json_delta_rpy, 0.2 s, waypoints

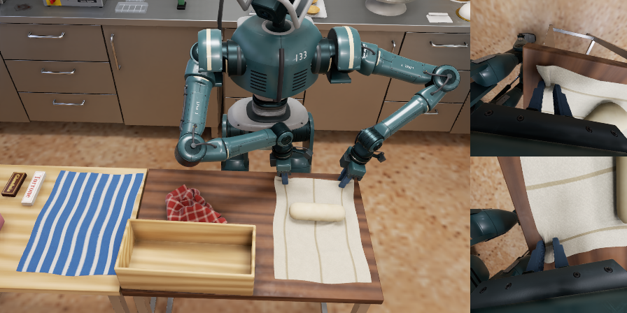R 241 34 14, 4 14 -99, 99 -10 2, 18. L 265 231 15, -1 -26 -97, 99 -11 2, 19. Base. Camera 1245 -200 1171, -69 4 -72, 5 100 1

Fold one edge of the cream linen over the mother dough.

{"right": {"position": {"x": -1.8, "y": -0.4, "z": -3.2}, "rotation": {"roll": 0.0, "pitch": 0.5, "yaw": 0.0}, "grip": 0.00}, "left": {"position": {"x": -1.9, "y": 0.9, "z": -3.0}, "rotation": {"roll": 0.1, "pitch": 0.7, "yaw": 0.0}, "grip": 0.09}, "base": {"forward": -0.2, "left": 0.1, "turn_left": 0.0}}
